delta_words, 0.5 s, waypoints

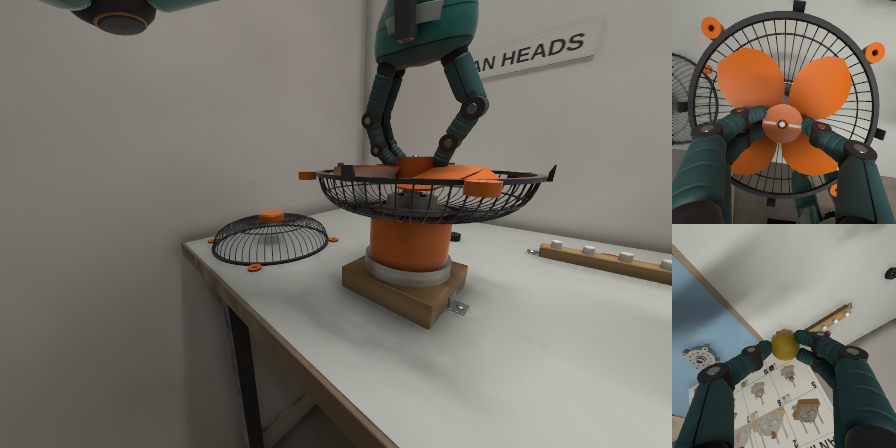R 389 -44 125, 12 96 24, -30 -20 93, 23, tips 0 -21 145, 12 19 146, -12 20 146. L 93 -6 268, 12 98 18, 77 2 -63, 35, tips 0 26 145, 12 -26 146, -12 -26 146. Base. Head 15 16. Camera 165, 0 27 96, 100 0 0

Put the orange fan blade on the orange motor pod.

R right 0 close 15t500516494i500490496m500485495 L down 12 near 1 tipaway 0 close 15t500479493i500517495m500516495 B500500500
